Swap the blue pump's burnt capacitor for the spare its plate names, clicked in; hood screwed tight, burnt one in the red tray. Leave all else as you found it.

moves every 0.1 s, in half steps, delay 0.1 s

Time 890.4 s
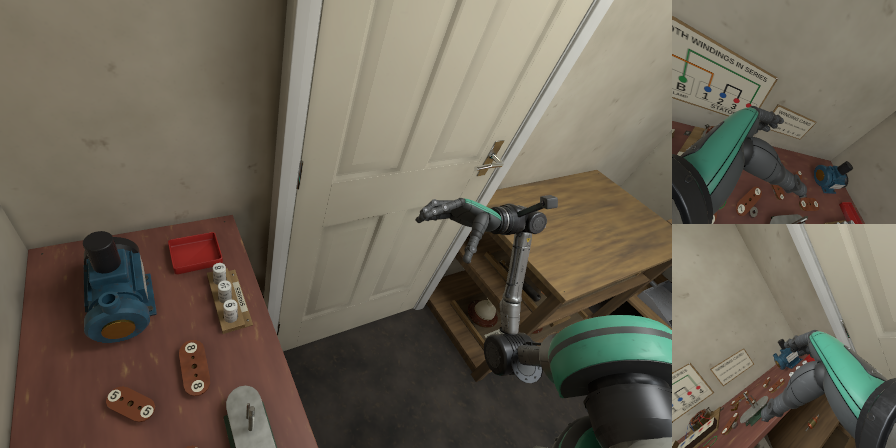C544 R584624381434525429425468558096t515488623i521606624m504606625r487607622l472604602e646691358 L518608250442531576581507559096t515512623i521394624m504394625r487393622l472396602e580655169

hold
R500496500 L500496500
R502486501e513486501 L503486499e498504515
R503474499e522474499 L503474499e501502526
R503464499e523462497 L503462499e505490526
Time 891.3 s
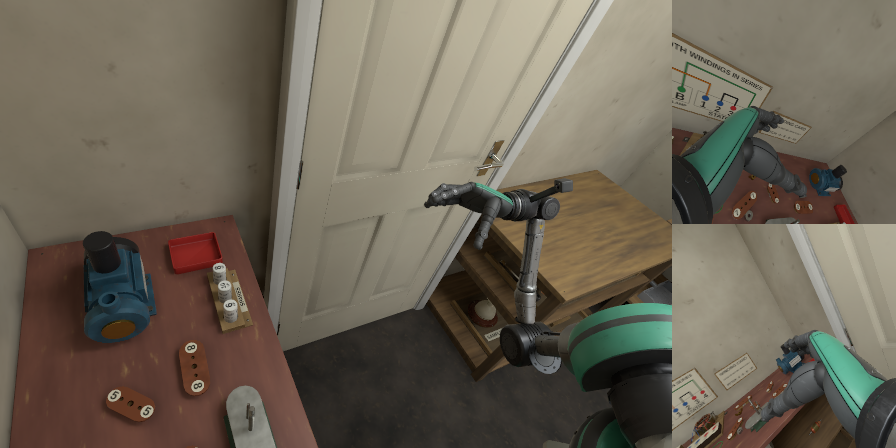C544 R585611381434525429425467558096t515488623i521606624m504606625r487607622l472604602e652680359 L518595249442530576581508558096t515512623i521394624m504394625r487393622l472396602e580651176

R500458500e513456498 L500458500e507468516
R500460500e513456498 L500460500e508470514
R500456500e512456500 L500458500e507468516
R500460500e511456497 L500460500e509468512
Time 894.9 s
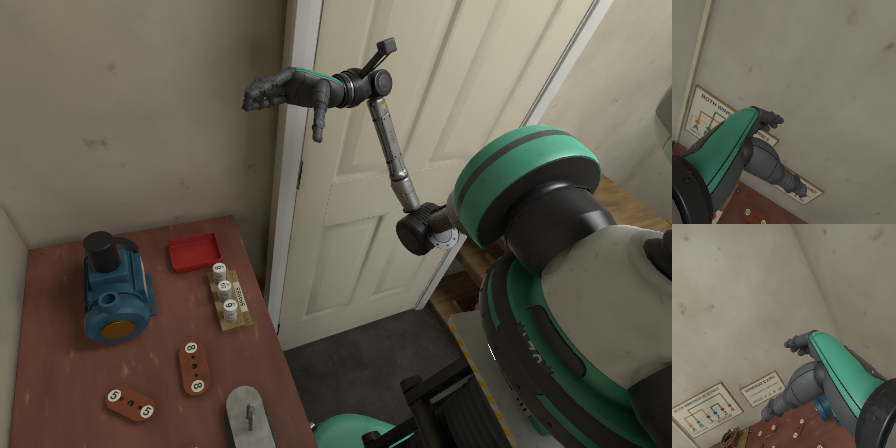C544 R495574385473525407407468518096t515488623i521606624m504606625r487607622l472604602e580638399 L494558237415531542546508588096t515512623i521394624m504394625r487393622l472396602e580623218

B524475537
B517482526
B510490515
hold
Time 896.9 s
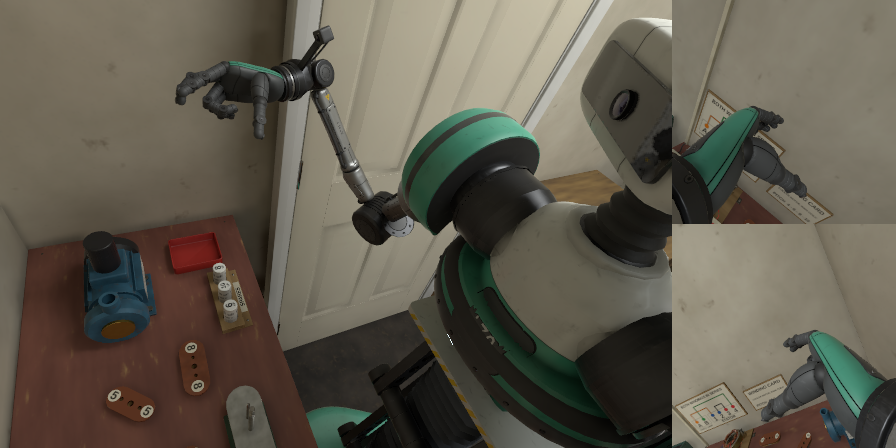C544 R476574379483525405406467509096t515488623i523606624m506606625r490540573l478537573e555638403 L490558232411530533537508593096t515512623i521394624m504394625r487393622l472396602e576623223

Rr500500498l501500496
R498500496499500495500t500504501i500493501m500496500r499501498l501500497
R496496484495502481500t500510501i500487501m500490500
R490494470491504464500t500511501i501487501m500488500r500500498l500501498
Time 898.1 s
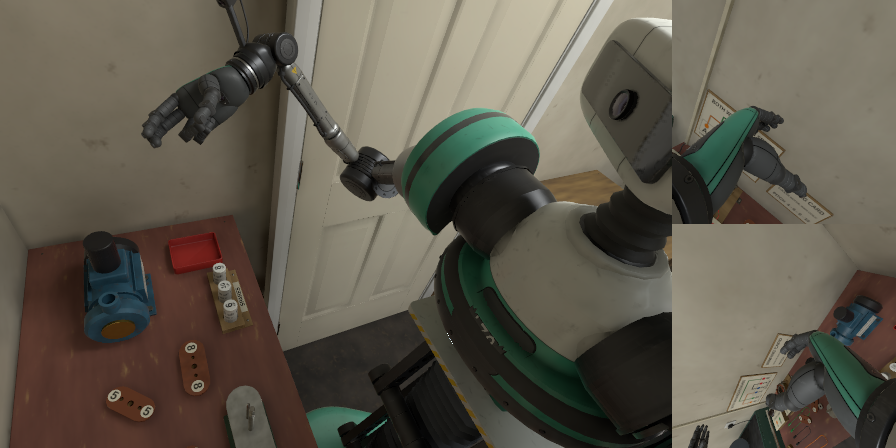C544 R462574365494502400421561506070t515505625i524590626m507589625r490540566l479539560e544621420 L490558232411530533537508593096t515512623i521394624m504394625r487393622l472396602e576623223

R455514489463504431500
R454518491460506434500
R455520494458508437500
R456522495457510439500
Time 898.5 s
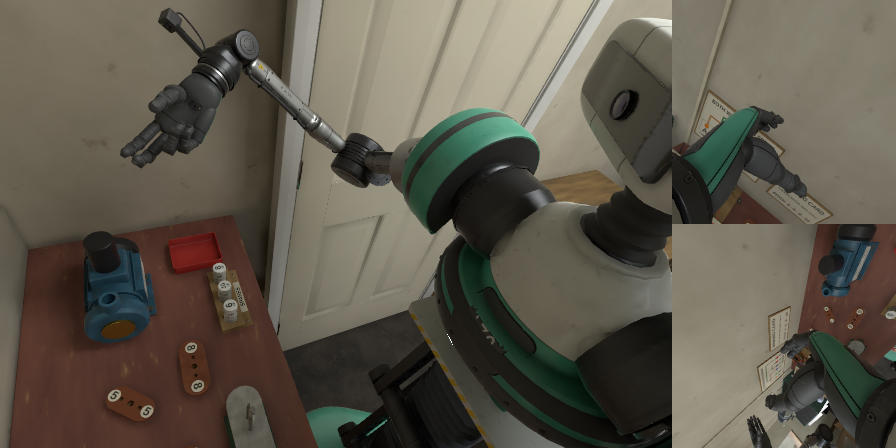C544 R452576363486478403460590485071t515504625i524590626m507590625r490540566l479539560e538615422 L490558232411530533537508593096t515512623i521394624m504394625r487393622l472396602e576623223

R458522496456512438500
R460524497453512439500
R459526498451514442500
R461528500450516444500
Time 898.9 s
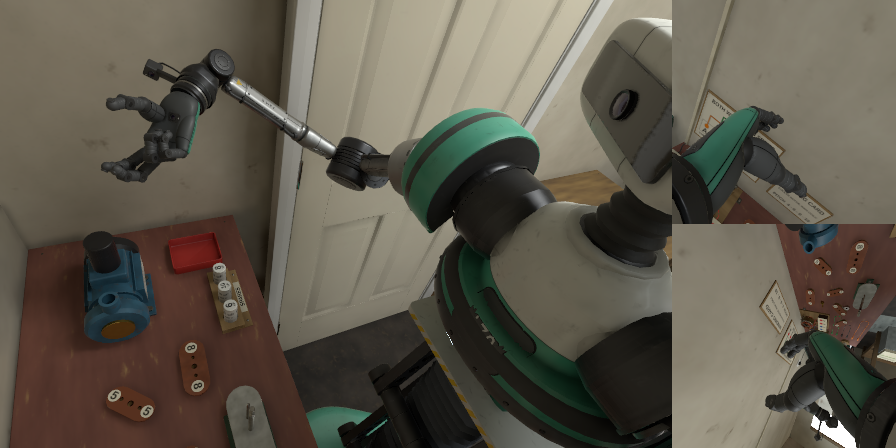C544 R442581363463459417499590456071t515504625i524590626m507590625r490540566l479539560e535616420 L490558232411530533537508593096t515512623i521394624m504394625r487393622l472396602e576623223

R463526499449518446500
R463524499447518449500e509538466
R465526500446520451500e511540462
R464524502445522452500
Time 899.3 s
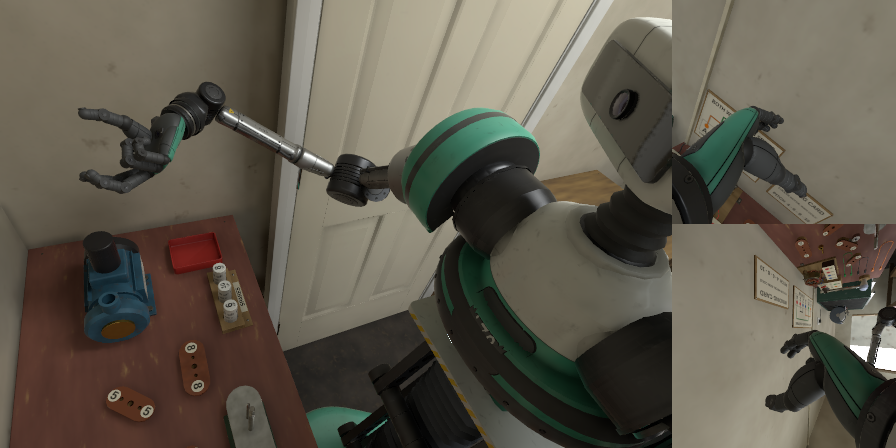C544 R433586364435451442522561424071t515504625i524590626m507590625r490540566l479539560e536623414 L490558232411530533537508593096t515512623i521394624m504394625r487393622l472396602e576623223

R466526503444522454500
R467528504443524456500
R469532505442526458500
R468532506440528459500
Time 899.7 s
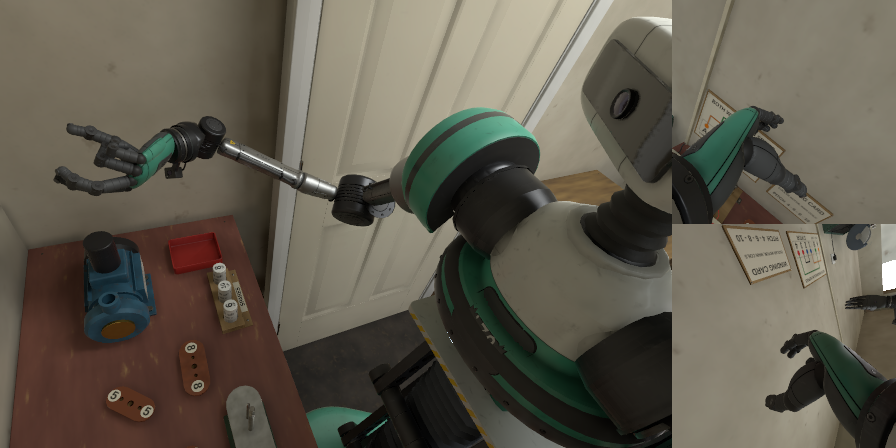C544 R424592366412459475521516403071t515504625i524590626m507590625r490540566l479539560e540631407 L490558232411530533537508593096t515512623i521394624m504394625r487393622l472396602e577623223

R468528506439528461500
R470522503442528465500
R474516501444530469500
R474514501448530471500
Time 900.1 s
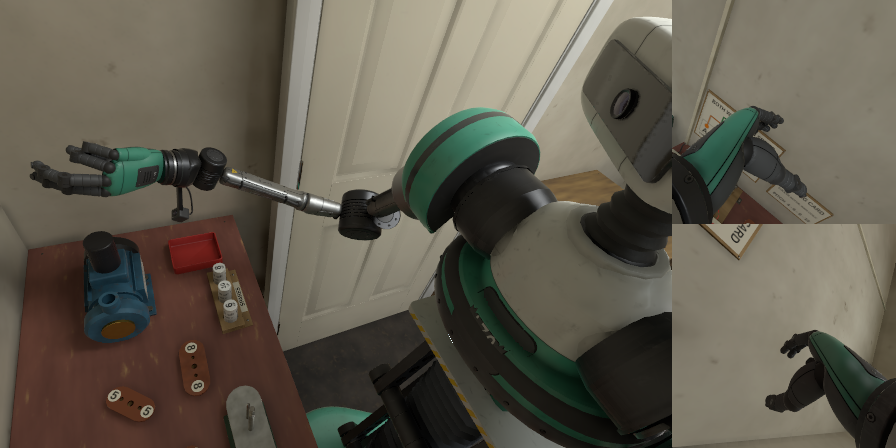C544 R417599368402482508498470405071t515504625i524590626m507590625r490540566l479539560e544636401 L490558232411530533537508593096t515512623i521394624m504394625r487393622l472396602e577623223

R477516503448532473500
R481522507450536474500
R485530514450540474500
R483534516450542474500
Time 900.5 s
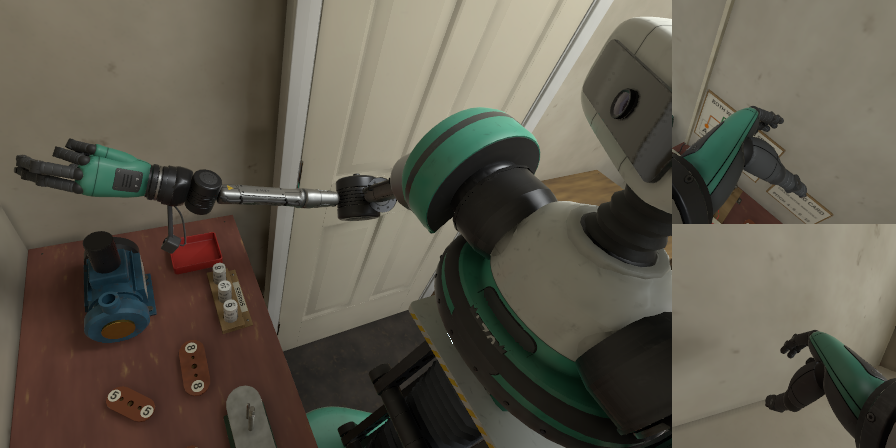C544 R412604370406509534468440427071t515504625i524590626m507590625r490540566l479539560e541630408 L490558232411530533537508593096t515512623i521394624m504394625r487393622l472396602e577623223

R483534509448544473500
R482528503446546474500
R484526500445548476500
R487526499446550477500e452512394
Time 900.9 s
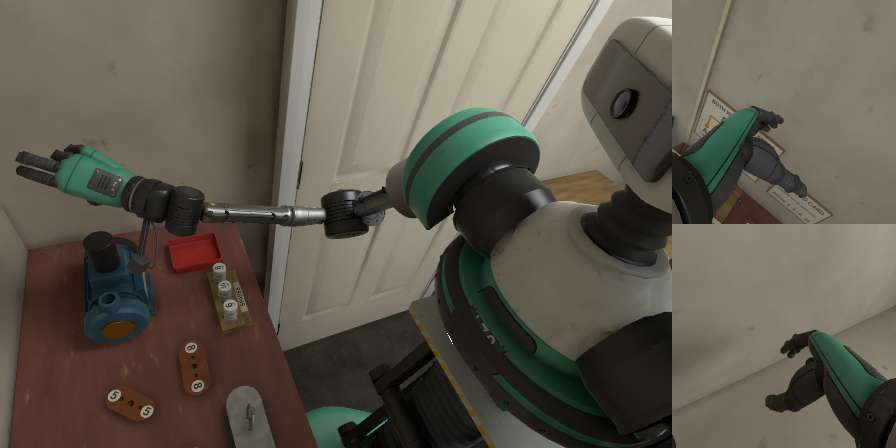C544 R409613373426543551438428470071t515504625i524590626m507590625r490540566l479539560e534633397 L490558232411530533537508593096t515512623i521394624m504394625r487393622l472396602e577623223

R489528503447550480500
R493530508449552481500
R499532509449556481500
R503534507449556483500e450462428
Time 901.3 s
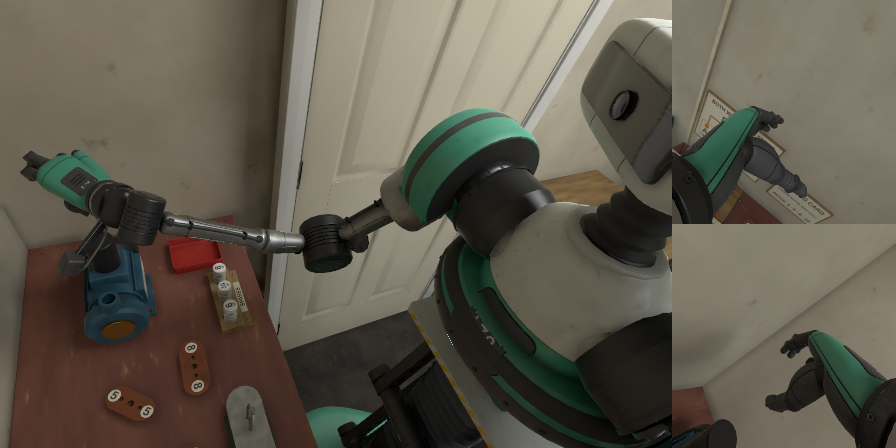C544 R409621374454573550426437524071t515504625i524590626m507590625r490540566l479539560e524634375 L490558232411530533537508593096t515512623i521394624m504394625r487393622l472396602e576623223

R506538506449556483500e449454453
R509538508449558483500e447448472
R511540505451558484500e451446477
R513540506453556485500e457446486
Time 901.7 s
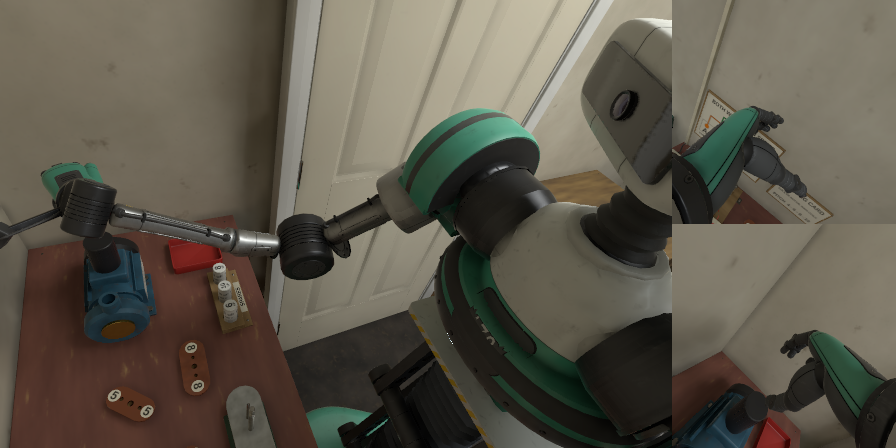C544 R411630374482593531441464572071t515504625i524590626m507590625r490540566l479539560e514625363 L490558232411530533537508593096t515512623i521394624m504394625r487393622l472396602e576623223

R515538507457550486500e464452485
R513532506465544488500e473460486
R511524502473532491500e483470490
R508512502481520496500
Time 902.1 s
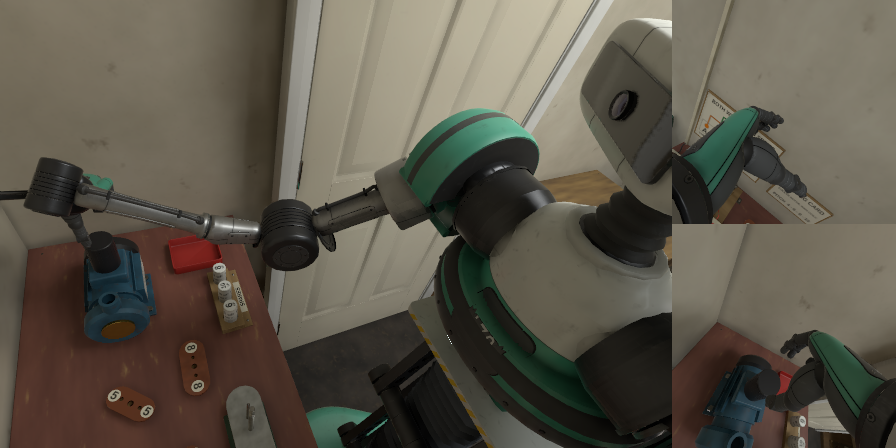C544 R415639374498600506469493595071t515504625i524590626m507590625r490540566l479539560e506615360 L490558232411530533537508593096t515512623i521394624m504394625r487393622l472396602e576623223

R503506502492510498500
R502504501498504499500
hold
hold
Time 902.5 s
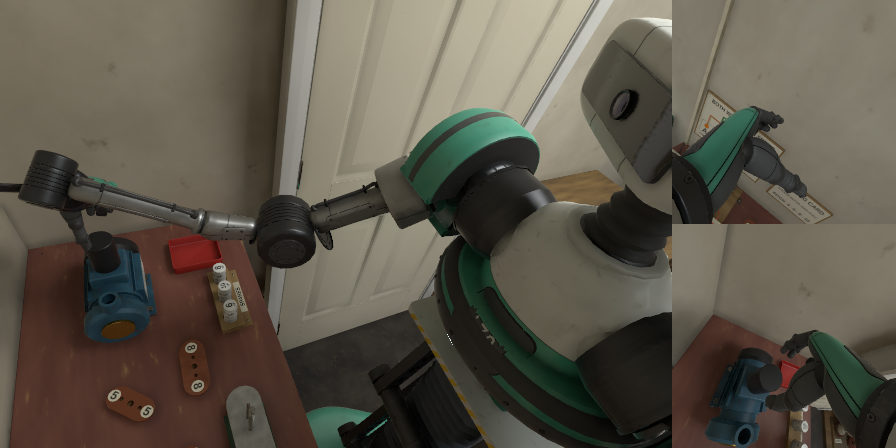C544 R416640374500600500476500597071t515504625i524590626m507590625r490540566l479539560e505612359 L490558232411530533537508593096t515512623i521394624m504394625r487393622l472396602e576623223

hold
R502516501500510500500
R502536501498524499500t500502500i500498500m500497500
R500548500498532499500t500505500l500500499
R498548499500532500500t501518499i499492500m500491499r500500498l500500498
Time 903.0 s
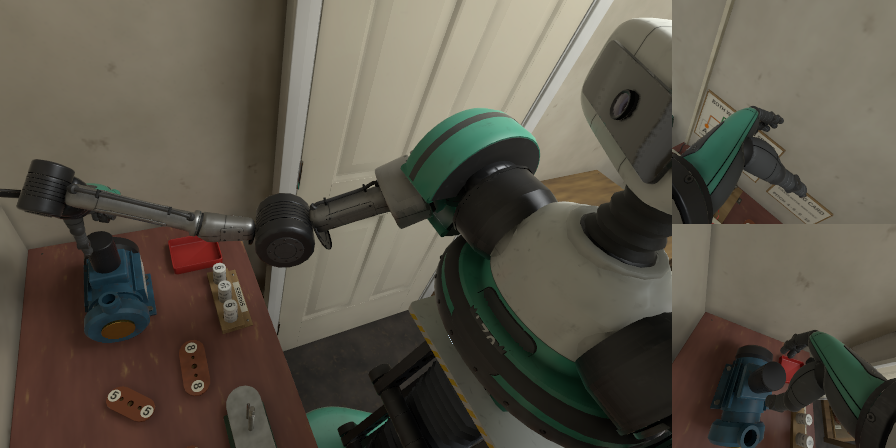C544 R416645374500600500487500599070t515504625i524589626m507589625r490540566l479539560e504611358 L490558232411530533537508593096t515512623i521394624m504394625r487393622l472396602e576623223

R498542499500526500500t500503500i500496500m500496500r500501500l501500500
R501530498500520500500t500504500i500493500m500493500r500500501
R503516499500512500500t499502500i501490500m500490501r500500501l500500501
R502506501499506502500t500510500i500488500m500489500
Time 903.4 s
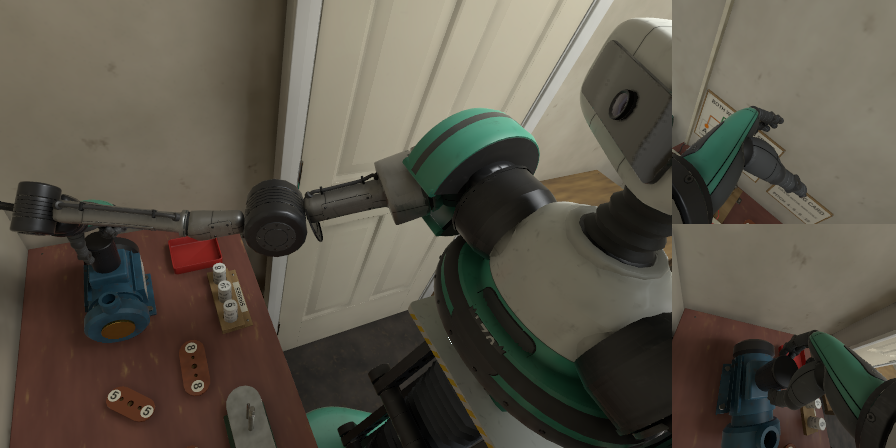C544 R416654373501600500505500600054t515513625i523582626m506581625r490540566l479539560e500603357 L490558232411530533537508593096t515512623i521394624m504394625r487393622l472396602e576623223

Rt500511499i500496500m500496499r500500499l500500499
R501502498500500500500t502528493i499490498m499488496r500500497l501500497
Rt505545483i498480495m499480492
Rt505547480i497477493m499477491r500500497l501500497
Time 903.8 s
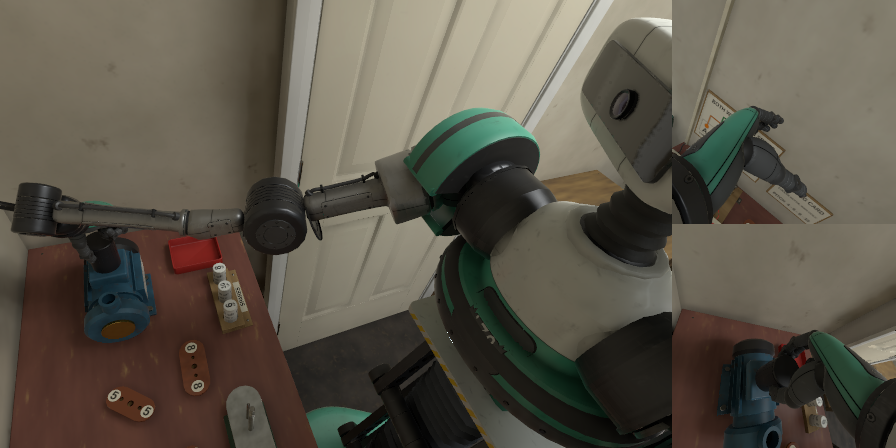C544 R416654373500600500507500600043t515519624i524576626m506577625r490540564l479539558e500602357 L490558232411530533537508593096t515512623i521394624m504394625r487393622l472396602e576623223

Rt505549477i497472491m499471489r500500497l501500497
R502500501500498500500t505548479i497472492r500500497
R500500500500492500500t504545481i497474493m500473491r500500497l500500498
R500500500500468500500t503541485i497478495m501478493r500500497l500500498
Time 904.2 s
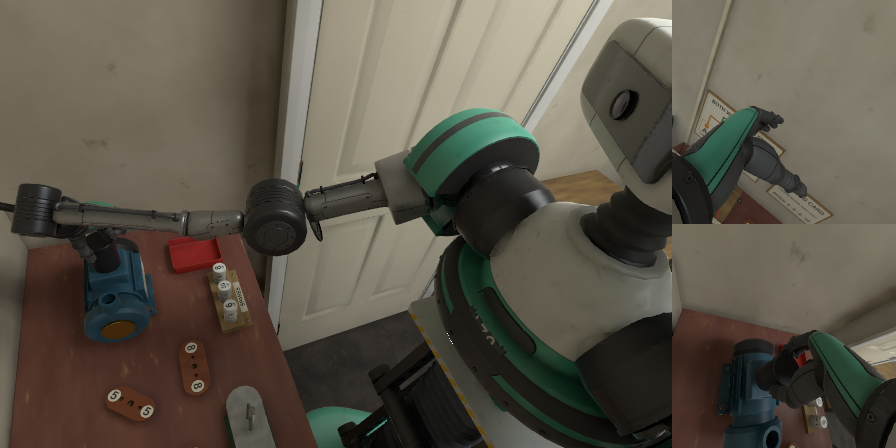C544 R416654373500600500506500600042t516519624i524576625m505576625r490540561l479539555e500602357 L490558232411530533537508593096t515512623i521394624m504394625r487393622l472396602e576623223

R501500498500442500500t502535489i498482496m501481495l500500498
R501500498500426500500t499529492i499485497m501484496r500501498l500501498
R498502499500410500500t496525493i500486497m501486496e557584544
R499502497500396500500t494523495i500487498m501488497r499501499
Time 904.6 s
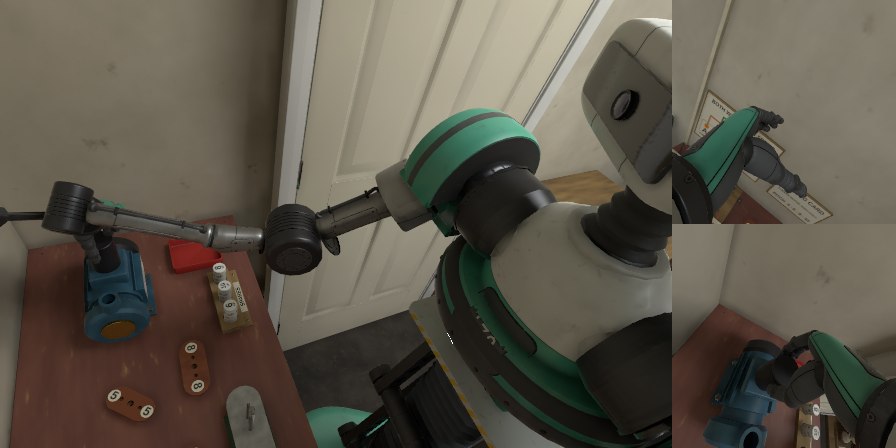C544 R416654374500600499464501593043t519519625i523576625m506576625r491540558l479540552e508617360 L490558232411530533537508593096t515512623i521394624m504394625r487393622l472396602e576623223

R499502497502388501500t496523495r499501499l500501499
R501502498499386502500t500528492i498485497m500484495
R503502499499386502500t503532491i498485497m499482495r500501499l500501499
R503502499499386502500t505535489i498483496m499480494r500501499
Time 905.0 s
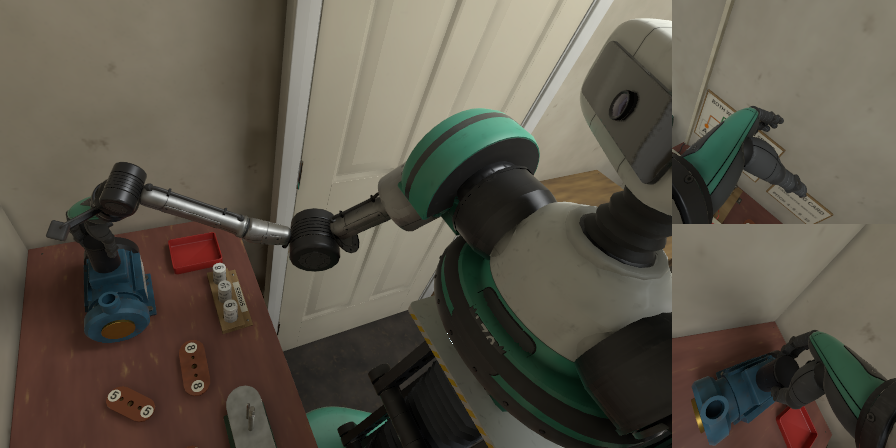C544 R416654373501600500407501538043t512518624i524575625m507577625r490541557l478541551e518629372 L490558232411530533537508593096t515512623i521394624m504394625r487393622l472396602e576623223

R501502498500386500500t506539487i497481495m499478493r500502499
R500502500500388500500
R500502500497388501500
R500502500497390501500t505538488i498482496m500480494
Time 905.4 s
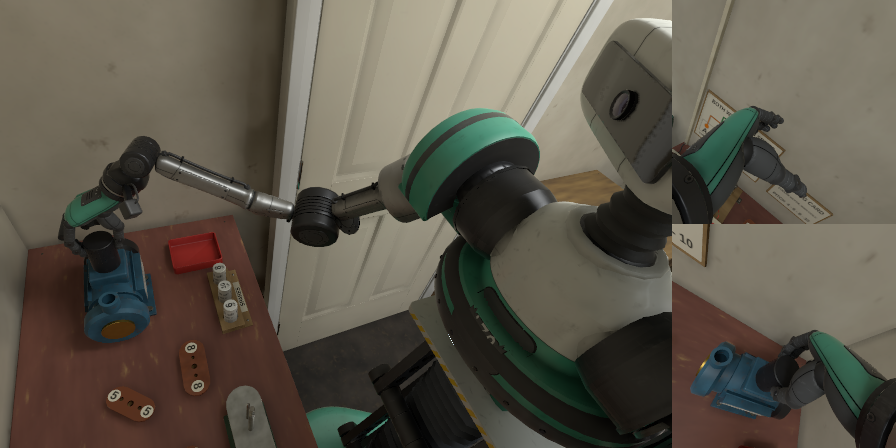C544 R416653374500600501410501457042t513518624i524575625m506576625r490543556l478541551e518627385 L490558232411530533537508593096t515512623i521394624m504394625r487393622l472396602e576623223

R498502499497404501500t505536488i498483496m500481494
R497502501498420499500t504534490i499484497m500482495
R497502501498430499500t503528493i499488498m500486496
R498502499500450500500t500512498i499495499m500494499
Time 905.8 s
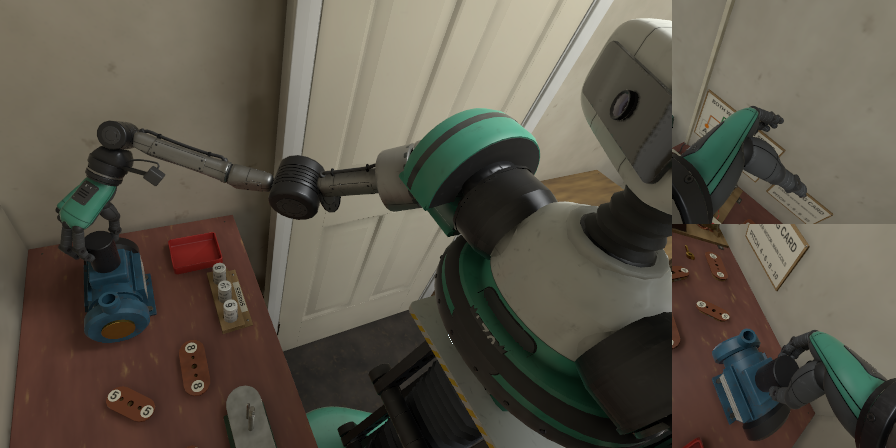C544 R416653374500600500456500410043t515518624i524575625m506576625r490543556l478541551e507612388 L490558232411530533537508593096t515512623i521394624m504394625r487393622l472396602e576623223

R499502497500476500500t499500500i499500500m500501500
R498502499498512499500t498499500i500501500
R500502500498544499500t498500500i500502500m500502500
R501502498498560499500t499500500i500503500m500503500
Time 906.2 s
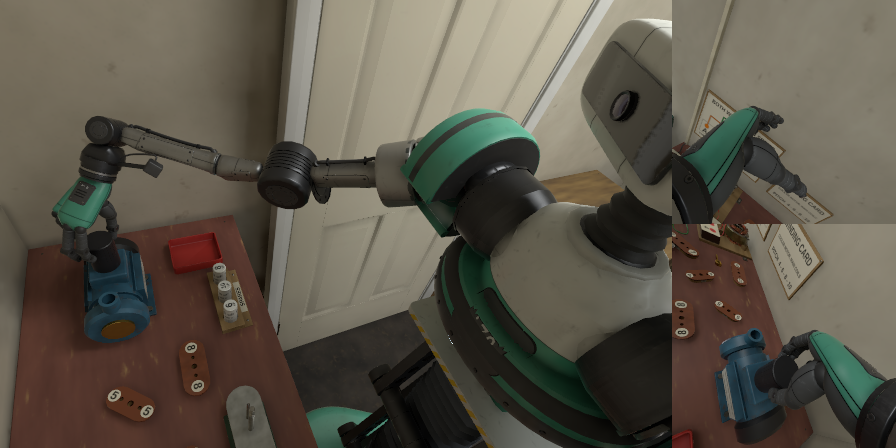C544 R416653373500600500463500407047t514514625i524576625m506577626r490543556l478541551e502604386 L490558232411530533537508593096t515512623i521394624m504394625r487393622l472396602e576623223

R501500498498572499500t500497500i500505500m500505500
R501500498500592500500t502492500i500509500m500508500r500500503l501498503
R501500498500606500500i500506500m500505500r500499504l500498505e558570489
R502498497500612500500t501497500r500498507l500499504
